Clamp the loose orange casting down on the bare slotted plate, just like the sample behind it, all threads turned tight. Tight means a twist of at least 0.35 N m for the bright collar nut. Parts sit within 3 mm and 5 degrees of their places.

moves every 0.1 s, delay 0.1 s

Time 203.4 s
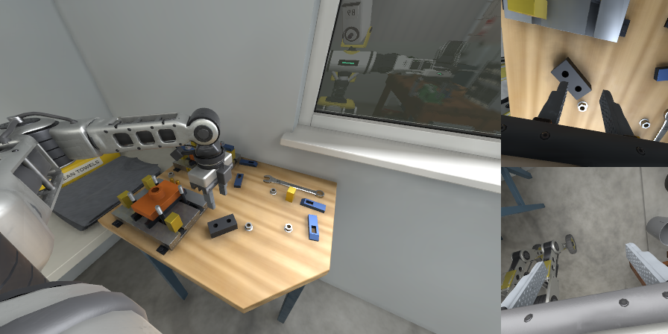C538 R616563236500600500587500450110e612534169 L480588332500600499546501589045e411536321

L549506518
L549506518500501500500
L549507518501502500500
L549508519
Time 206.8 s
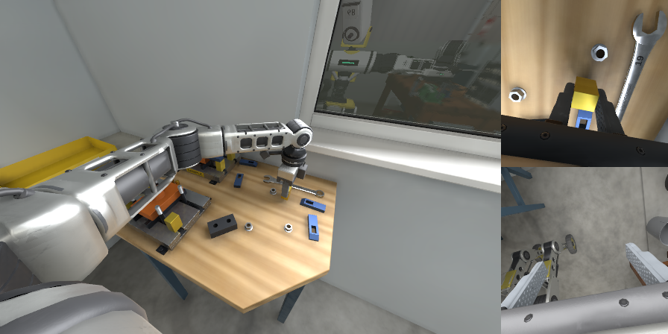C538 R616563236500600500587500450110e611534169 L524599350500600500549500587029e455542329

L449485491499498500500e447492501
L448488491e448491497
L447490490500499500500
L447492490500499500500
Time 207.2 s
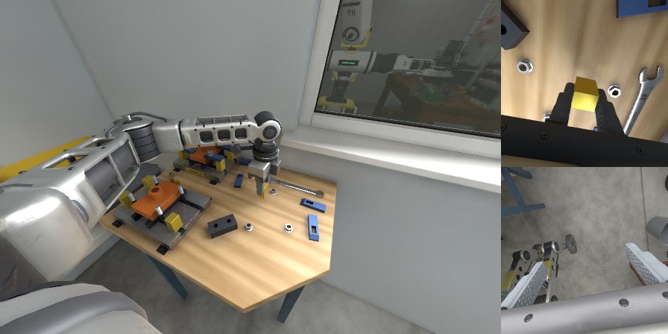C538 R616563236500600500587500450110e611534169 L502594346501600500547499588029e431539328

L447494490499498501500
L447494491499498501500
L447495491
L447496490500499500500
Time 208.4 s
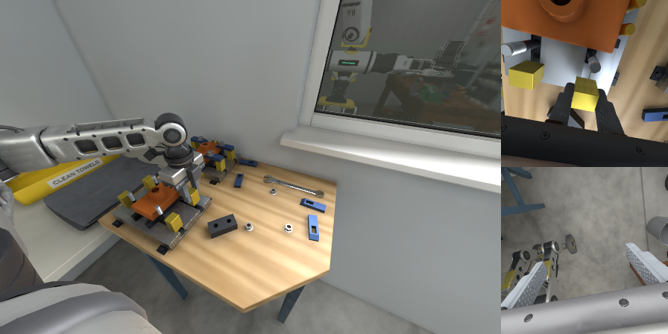C538 R616563236500600500586500450110e612534169 L454592338500600500543500590029e390534303

hold
L500504500499500500500
L500508500
L500509500
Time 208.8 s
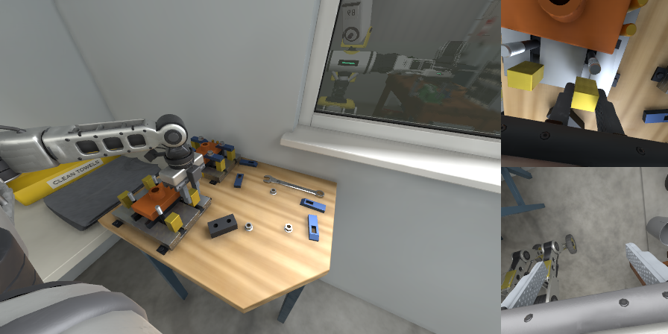C538 R616563236500600500587500450110e612534169 L453594338500600499543500590029e390534303

L500508500
L500507500
L500506500
hold
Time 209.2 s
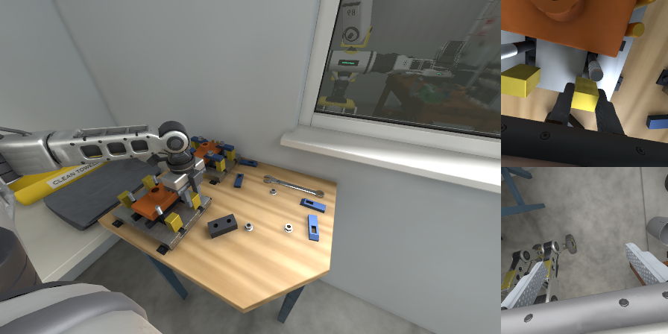C538 R616563236500600500587500450110e612534169 L453598338500600499543500590029e391535303

hold
hold
L500501500500500500512
hold
hold
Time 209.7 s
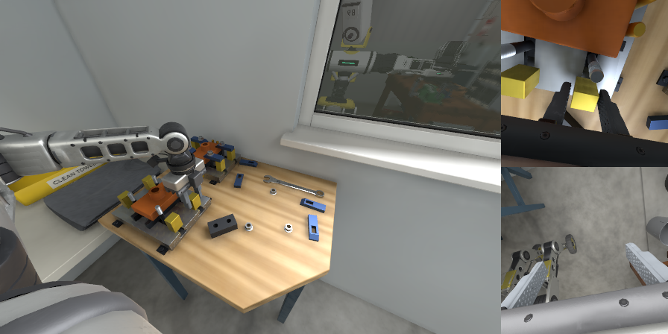C538 R616563236500600500587500450110e612534169 L453598338500600500543500590041e391535303

hold
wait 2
L500485500
L502470502500501500500
L507469507500507500500
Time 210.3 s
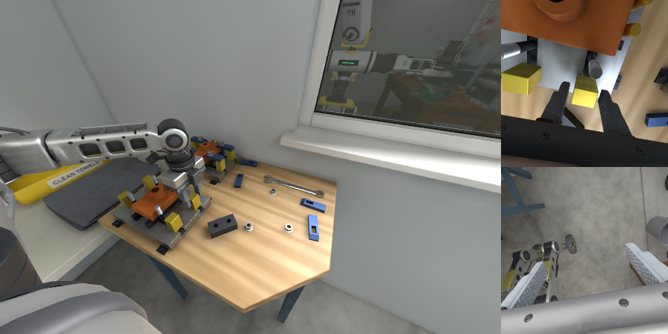C538 R616563236500600500586500450110e612534169 L454592338500600500543500590041e391534303

L512479513500514500500
L515490518500517500500e516497518
L517498519500519500500
L518503519500519500500
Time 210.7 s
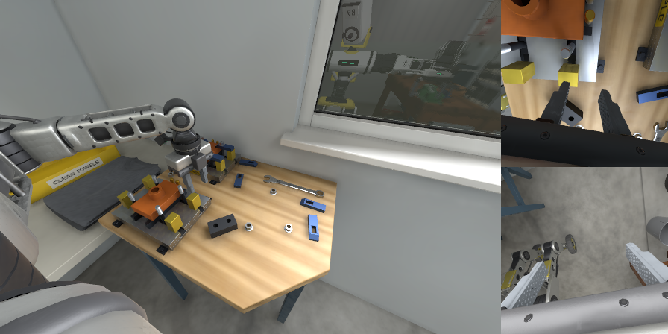C538 R616563236500600500586500450110e612534169 L460586345500600500563500577041e397533310

L517507519500519500500
L517508519500519500500
L517509519500519500500
L517511519501519500500
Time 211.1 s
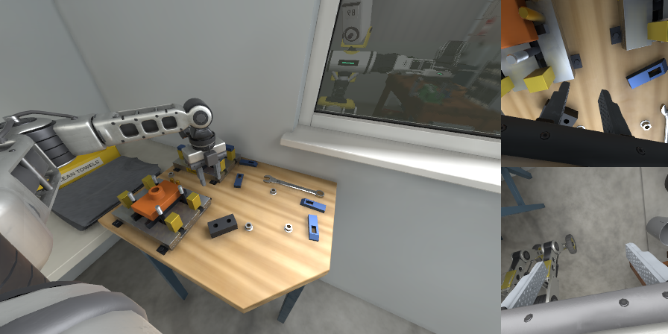C538 R616563236500600500587500450110e612534169 L467589353500600499583500556041e405535317

L517512518501519500500
L517511518500519500500
L517511519500520500500
L517513519501520500500
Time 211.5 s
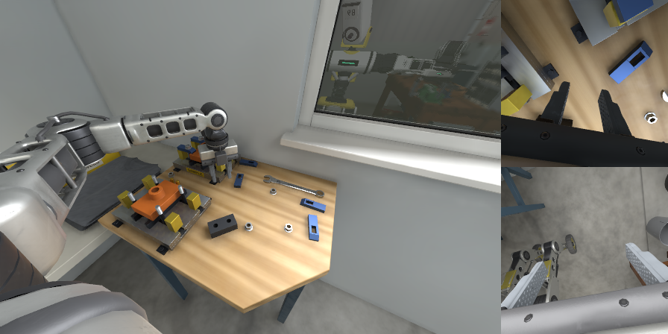C538 R616563236500600500587500450110e612534169 L475594361500600499595500530041e415537322

L517513519501519500500
L517513519500519500500
L517512519500519500500
L516511517501518500500
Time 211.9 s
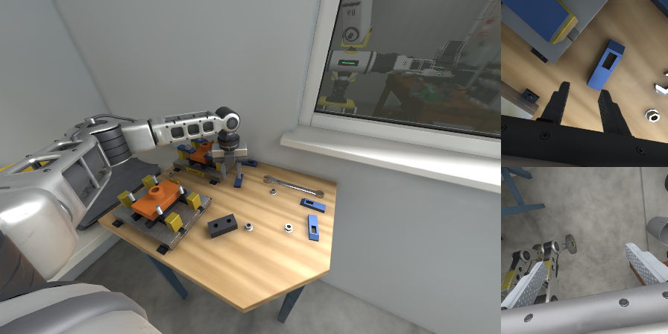C538 R616563236500600500587500450110e612534169 L482600370500600499600500502041e425540326

L514510515501515499500
L508506509500509499500
L502502503500503500500
hold
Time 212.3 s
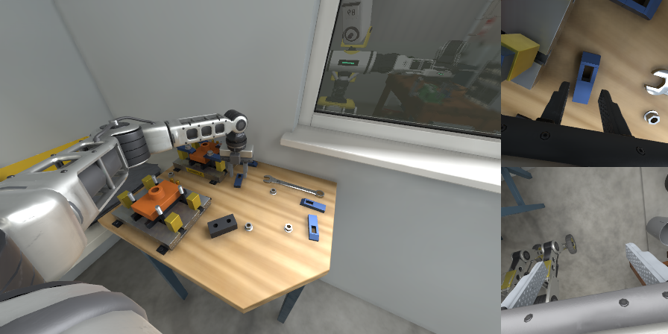C538 R616563236500600500587500450110e612534169 L486603374500600499599500487041e431541328

hold
L500508500
L500516500e502504500
L500518500e501504499
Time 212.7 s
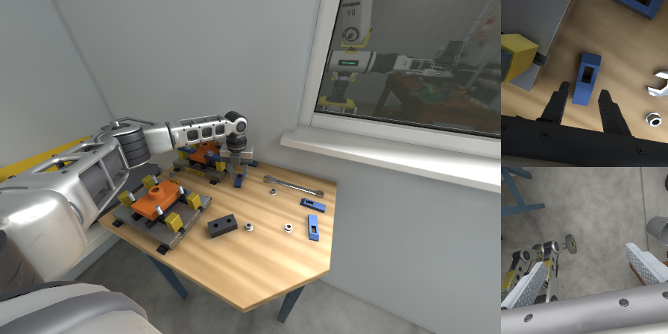C538 R616563236500600500587500450110e612534169 L486606374500600500599500487041e431543328

L500514500
L500508500
hold
hold
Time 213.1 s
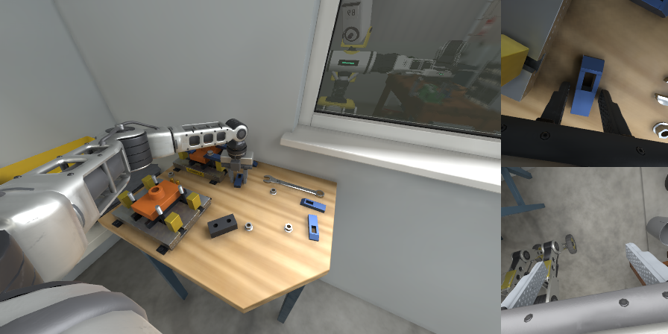C538 R616562236500600500586500450110e612534169 L486610374500600500599500487041e432544328

L500500499500500500460
hold
hold
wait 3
L497485497500498500500
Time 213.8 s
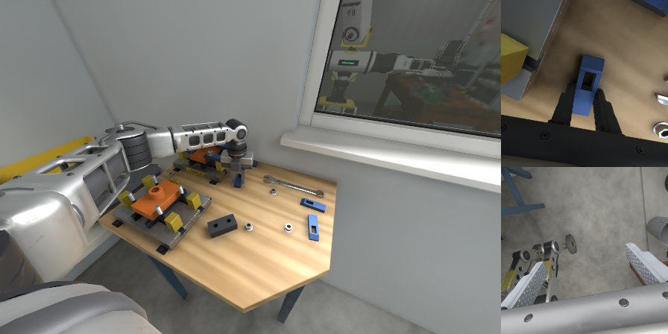C538 R616562236500600500587500450110e612534169 L486610373500600500599500487025e431544328

L493470493500495500500
L486462485500489500500
L480463477500484500500
L477468473500482500500
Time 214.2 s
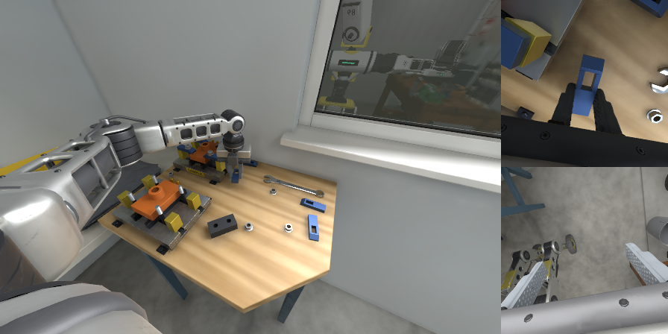C538 R616563236500600500587500450110e611534169 L481598369500600500600500499025e422538325

L476473472500481500500
L476478472499481500500e469487485
L476480472499481500500e470490483
L476483472500481500500e472493482
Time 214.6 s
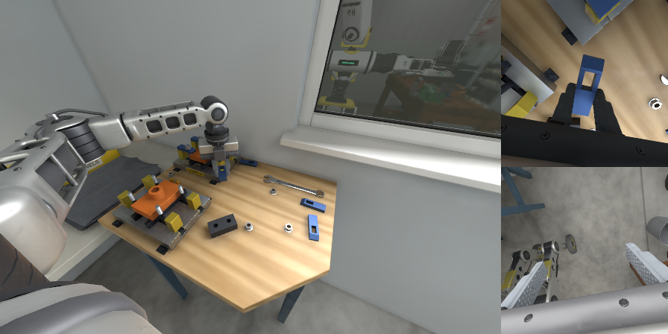C538 R616563236500600500587500450110e612534169 L471587357500600500596500526025e408534319

L476485472500481500500e474494481
L476486473499481500500e475494480
L476487473499481500500
L476488472500481500500
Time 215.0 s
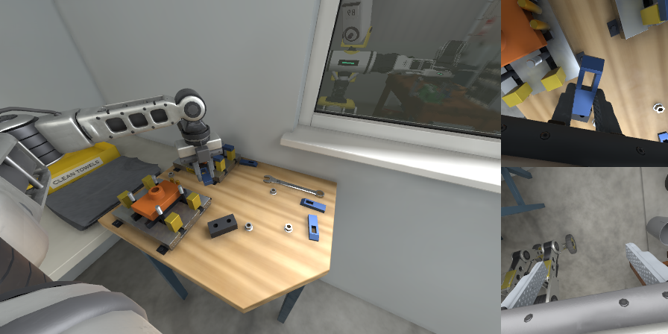C538 R616562236500600500587500450110e612534169 L461581345500600500585500553025e396531310

L476490472500481500500
L476492473499481500500
L476493473499481500500
L476495473500481500500
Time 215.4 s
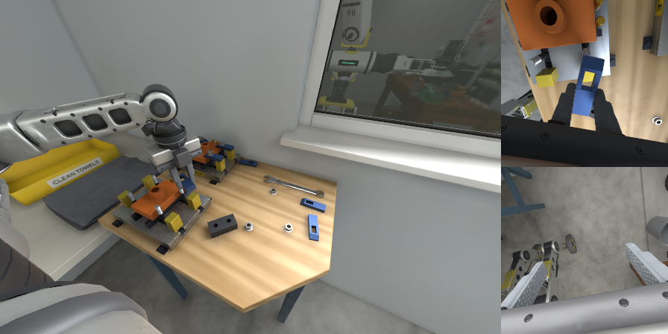C538 R616562236500600500586500450110e612534169 L450577333500600500567500575025e386530297

L477498473500482500500
L481505477500484500500
L486511483499488500500
L492509491499494500500
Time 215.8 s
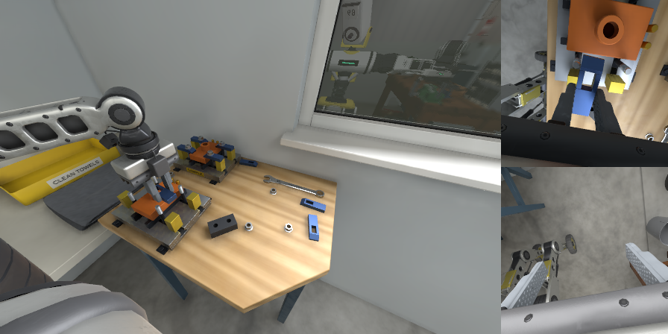C538 R616562236500600500587500450110e612534169 L441578323500600500546500589025e379528284

hold
hold
hold
L500504501
